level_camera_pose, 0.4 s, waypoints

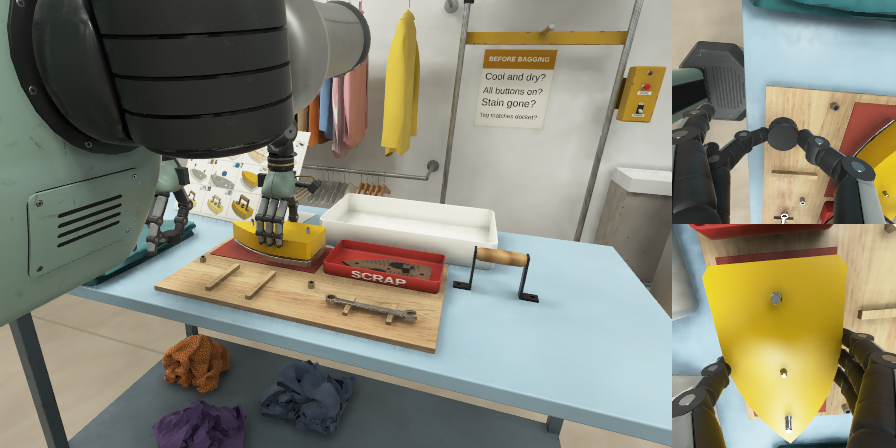R -118 343 866, 0 100 -1, -32 -1 -95, 107, tips 0 -64 145, 23 61 147, 0 61 147, -23 57 147. L -319 295 723, 1 100 0, 32 0 95, 26, tips 0 22 144, 23 -78 145, 0 -22 146, -23 -80 145. Base. Camera 417, 1 35 94, 100 -3 0
R470586466500600499468499405107t500500500i500500500m500500500r500500500 L420574431501600500532500595026t500500500i500500500m500500500r500500500 B500500500

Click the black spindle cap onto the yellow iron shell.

R470587467500600499468499405093t500500501i500500501m500500501r500500501 L420574431501600500532500595012t500471486m500544474
